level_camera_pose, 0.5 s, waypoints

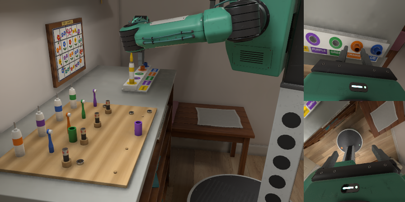R 312 90 1353, 0 100 0, 53 0 85, 110. L -52 351 1423, 1 100 0, 18 0 98, 42. Base. Camera 426, 1 38 93, 100 -2 0
R578523588500600500553500585110 L487588606501600500518500598042 B500500500

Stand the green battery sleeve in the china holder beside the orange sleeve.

R578522588 L471576574501600500518500598042
